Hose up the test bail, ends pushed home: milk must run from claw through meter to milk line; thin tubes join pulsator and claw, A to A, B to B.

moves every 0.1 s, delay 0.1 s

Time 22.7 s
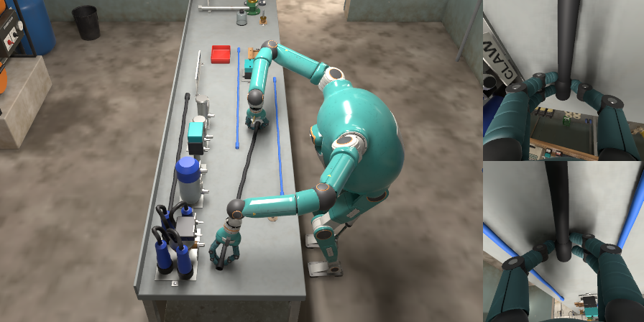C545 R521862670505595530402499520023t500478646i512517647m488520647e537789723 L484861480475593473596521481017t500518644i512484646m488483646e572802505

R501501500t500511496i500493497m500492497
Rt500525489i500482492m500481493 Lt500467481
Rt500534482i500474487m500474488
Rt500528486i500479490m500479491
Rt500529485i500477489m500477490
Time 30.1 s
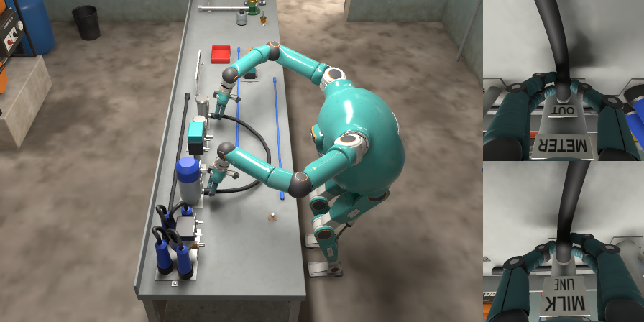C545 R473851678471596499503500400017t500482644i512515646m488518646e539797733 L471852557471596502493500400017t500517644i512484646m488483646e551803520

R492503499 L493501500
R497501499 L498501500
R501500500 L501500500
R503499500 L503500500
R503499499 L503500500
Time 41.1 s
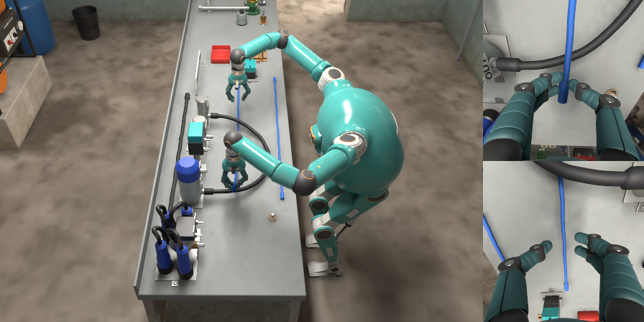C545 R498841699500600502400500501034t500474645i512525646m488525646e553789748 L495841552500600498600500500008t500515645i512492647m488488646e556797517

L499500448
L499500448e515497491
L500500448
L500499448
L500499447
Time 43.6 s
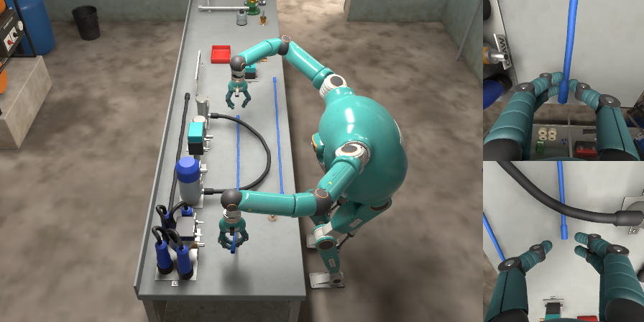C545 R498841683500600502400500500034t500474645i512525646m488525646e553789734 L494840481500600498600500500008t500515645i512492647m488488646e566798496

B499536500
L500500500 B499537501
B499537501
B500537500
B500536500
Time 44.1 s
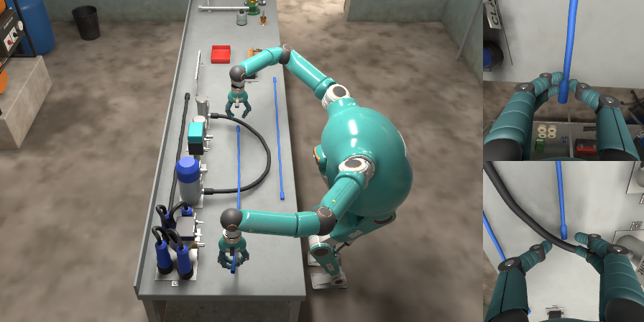C545 R498841663500600502400500500034t500474645i512525646m488525646e553789714 L495840461500600498600500500008t500515645i512492647m488488646e567798476

B500534500
B499532501
B499529500
B500526500
B500522500
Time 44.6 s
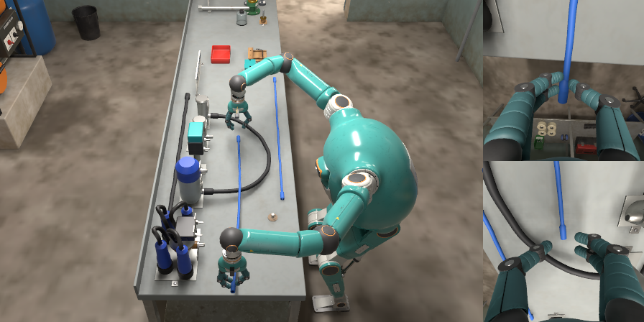C545 R498841645500600502400500500034t500474645i512525646m488525646e553789696 L495840444500600498600500500008t500515645i512492647m488488646e567798458

B500518501
B500514500
B500509500
hold
hold
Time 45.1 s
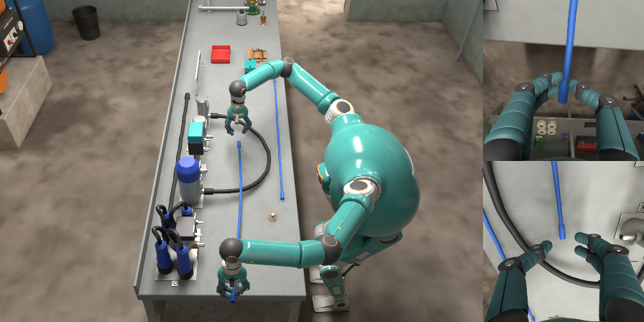C545 R498841637500600502400500500034t500474645i512525646m488525646e553789687 L495840435500600498600500500008t500515645i512492647m488488646e567798448

hold
hold
hold
hold
hold
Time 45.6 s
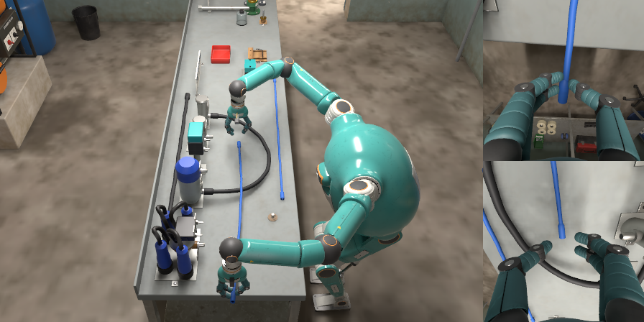C545 R498841637500600502400500500034t500474645i512525646m488525646e553789687 L495840436500600498600500500008t500515645i512492647m488488646e567798449

hold
R501505500
R502512499500499501500
R503520499500497502500
R504525500500497503500
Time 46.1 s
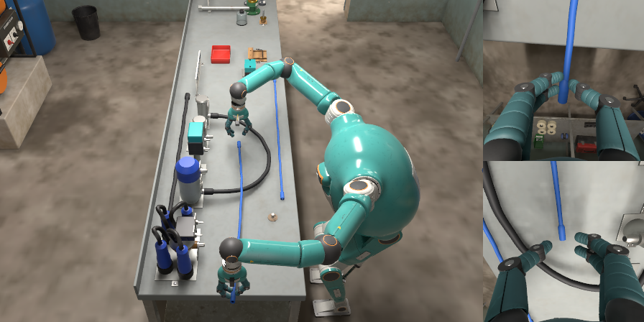C545 R499844637499600502400499499034t500474645i512525646m488525646e553790688 L495840436500600498600500500008t500515645i512492647m488488646e567798448

R503528500500497502500
R502528500
R501525499
R500521500500500501500
R500514500
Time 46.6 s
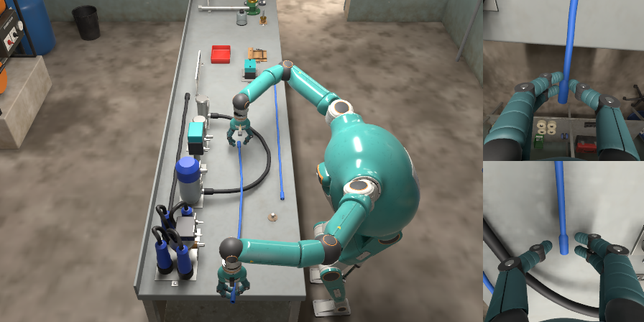C545 R500859637497600502400497495034t500474645i512525646m488525646e554796690 L495840436500600498600500500008t500515645i512492647m488488646e567798448

R500509500
R500506500
R500504500
R500502500
R500502500t500502500i500498500m500498500
Rt500504500i500495500m500495500
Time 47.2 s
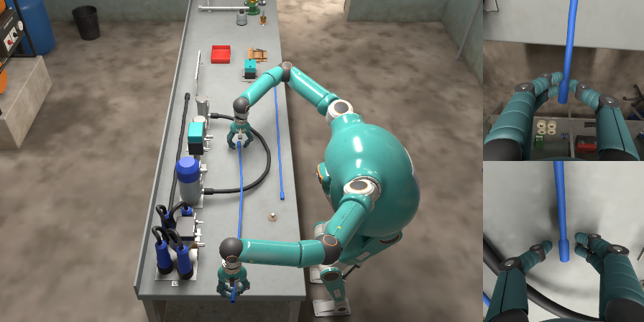C545 R500863637496600502400496495033t500474645i512525646m488525646e553798690 L495840436500600498600500500008t500515645i512492647m488488646e567798448

hold
Rt500504500i500495500m500495500
Rt500504500i500495500m500495500
Rt500504500i500495500m500495500
Rt500504500i500495500m500495500
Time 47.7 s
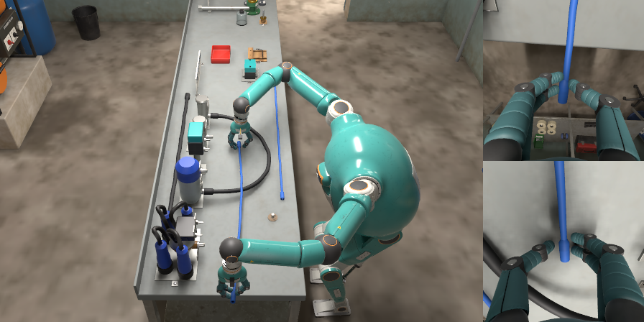C545 R500863637496600502400496495023t500478645i512518646m488518646e553798690 L495840436500600498600500500008t500515645i512492647m488488646e567798448

R500501500t500504500i500495500m500495500
Rt500504500i500495500m500495500
Rt500504500i500495500m500495500
Rt500504500i500495500m500500499
Rt500499500i500495500m500501500
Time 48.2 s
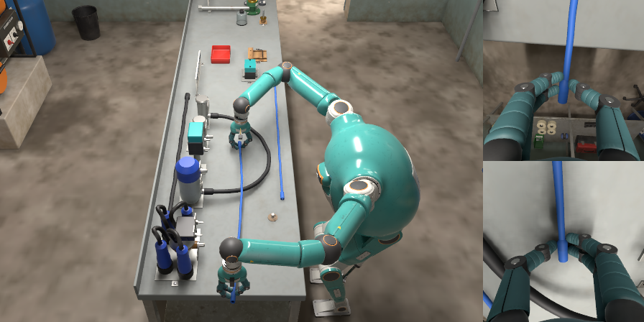C545 R500863637496600502400496495012t500482645i512511647m488513647e553798690 L495840436500600498600500500008t500515645i512492647m488488646e567798448

Ri500495500
Rt500501500i500499500
Rt500512496i500492496m500491497
Rt500526488i500482490m500481491
Rt500536478i500472483m500472485
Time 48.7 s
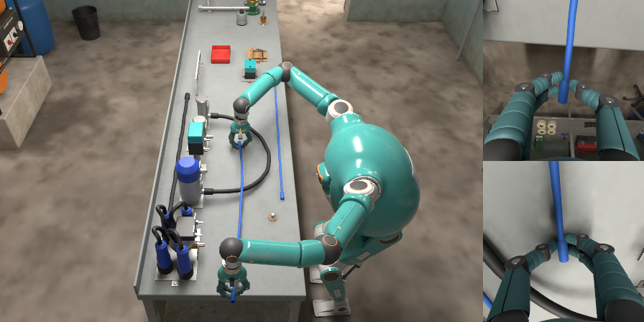C545 R500863637496600502400496495010t500484645i512509647m488513646e553798690 L495840436500600498600500500008t500515645i512492647m488488646e567798448

hold
Ri500473484
Rt500532480
hold
Lt500482491i500516492m500513494
R499495500 Lt500472484i500524486m500521489
R499487500500499500500 Lt500466479i500529483m500526486
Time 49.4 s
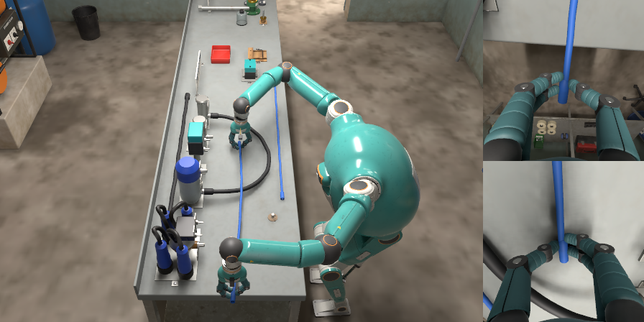C545 R500863637496600502400496495006t500486644i512508646m488512646e553798690 L495840436500600498600500500008t500515645i512492647m488488646e567798448

R500472500 L500500500500501500500m500526486
R501458500500498500500 L500499500500503500500t500466479i500529483
R500453500500493500500 L500494501500507500500
R500454500500489500500 L500488502500511500500
R500462499500486500500 L500483504500515500500
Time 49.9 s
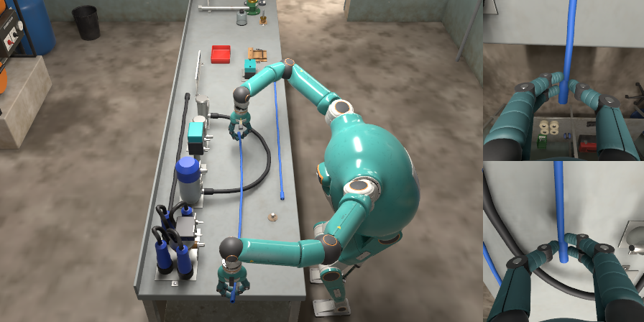C545 R500846637496600502401496490006t500486644i512508646m488512646e555793690 L495839436500600498600500495007t500514645i512493647m488488645e567798449

R500472498500484500500e500489495 L500481506500517500500
R499479497500482500500e499491495 L499481508500517500500
R499483496500483500500e498493495 L499483509500517500500
R498486495500483500500 L499485510500517500500
R497489494500483500500 L498488512500517499500
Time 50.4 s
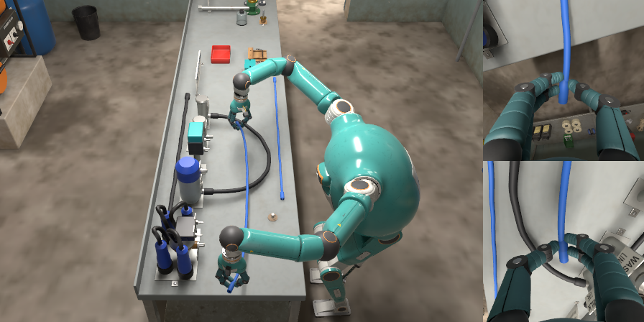C545 R499831636495600500408495461006t500486644i512508646m488512646e554787688 L495830440499600498594500465007t500514645i512493647m488488645e565795450

R496490492500483500500 L497489514500517500500
R495491491500483500500 L496490517500518500500
R494493491501483500500 L496493518500518500500
R493495490501483500500 L496495519500517500500
R493496489500483499500 L496495520500517500500
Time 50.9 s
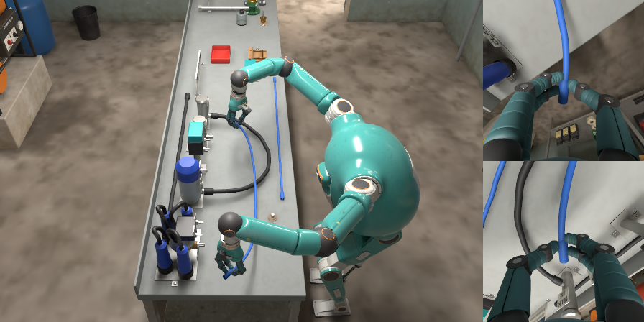C545 R497826632496600499425496434006t500486644i512508646m488512646e551786683 L493824448499600498577500436007t500514645i512493647m488489645e563793452

R493496488500483499500 L496496521500517500500
R493497486501483500500 L495497523501517499500
R493498485501483500500 L495498523501518499500
R492499484501483500500 L495499524500518500500
R493500482501483500500e491499484 L496500524500517500500
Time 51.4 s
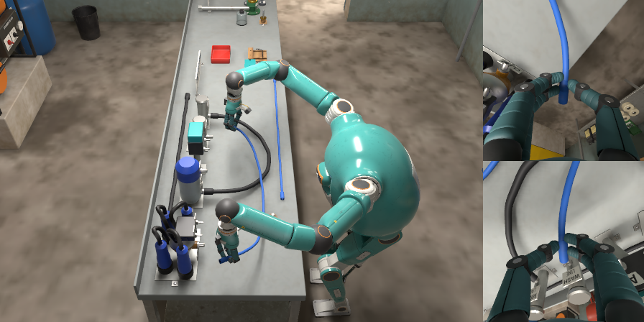C545 R493824625497600499450498413006t500486644i512508646m488512646e545787676 L491822460499600499552500415006t500514645i512493647m488489645e560793455

R494501481500483500500e491498483 L496501525500517500500e494497505
R493502480500483500500e491500483 L496501525500517500500
R492501479501483500500 L495501526501517500500
R492503479501483500500 L494503526501517500500e491495508
R491503481500486500500 L492503523500515500500e492493509
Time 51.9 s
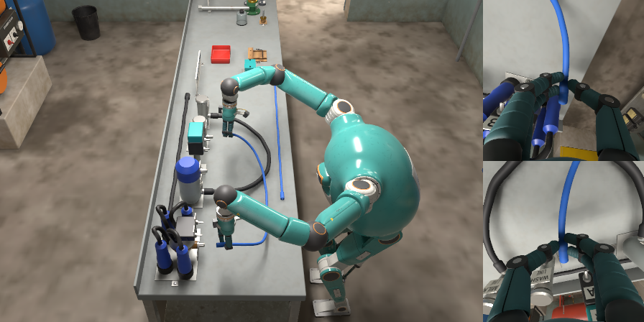C545 R489824614498600500480499402006t500486644i512508646m488512646e540787666 L489823474498600500522500402006t500514645i512493647m488489645e556793458

R490505485500489501500 L492503519500512500500
R490506491500493500500 L491504512500507500500
R491504496 L491503504
R494502499 L494502500
R498501500
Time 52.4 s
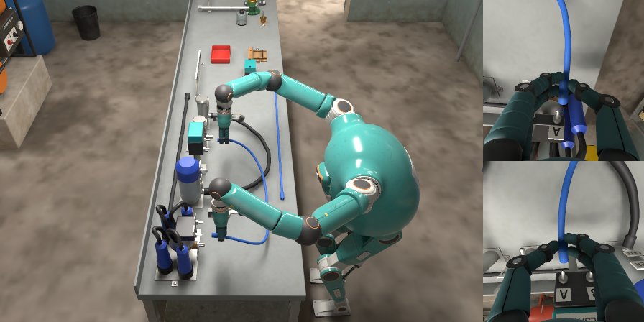C545 R484827607498600500498500400006t500486644i512508646m488512646e536788659 L484824482498600500504500400006t500514645i512493647m488489645e552791462

hold
hold
R496500502500501501500 L497502502500501500500
R492500503 L492503504
R488500503 L487503504500501499500
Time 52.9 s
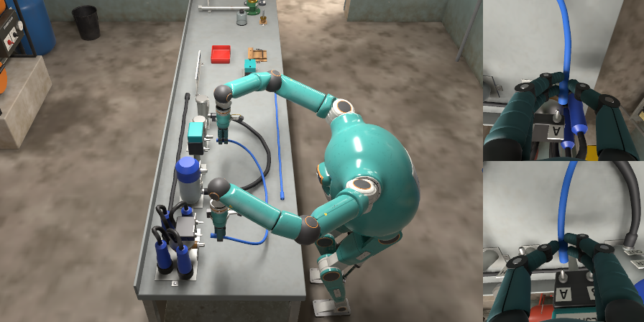C545 R483827608497600500497500400006t500486644i512508646m488512646e536788659 L483825482498600500503500400006t500514645i512493647m488489645e551792463

R486500501 L484501503
R487500500 L486500502500501500500
R490500500 L489500501
R493499500 L493500500
R496499500 L495500500
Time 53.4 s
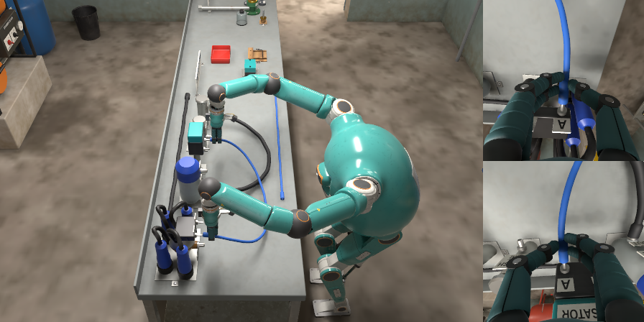C545 R476827609497600500497499400007t500486644i512509646m488512646e534789654 L477826484499600500502500400006t500514645i512493647m488488645e546792469

hold
L498499500
hold
hold
R495500500 L494499500
